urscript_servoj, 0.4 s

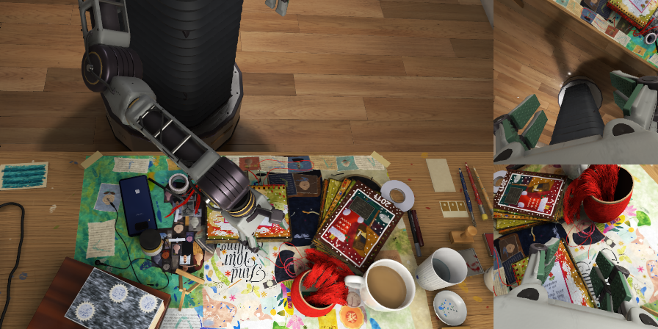R joints 51 34 -17 57 52 -80 -6, 782 -453 81, 43 24 -87, 6 -97 -24, 66. L joints 114 10 -90 83 -67 96 -105, 500 -90 344, 0 0 -100, 0 -100 0, 112. Torso joints 251. Camera 890 -808 1028, -24 42 -88, 75 66 11
servoj([0.8845, 0.5947, -0.2916, 0.9972, 0.9148, -1.3948, -0.0968]) # right
rq_move(106) # right
servoj([1.9940, 0.1738, -1.5746, 1.4552, -1.1660, 1.6838, -1.8370]) # left
rq_move(0) # left
set_torso([0.251])

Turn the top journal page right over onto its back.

servoj([0.8242, 0.5881, -0.2825, 1.0128, 0.9235, -1.3459, -0.1212]) # right
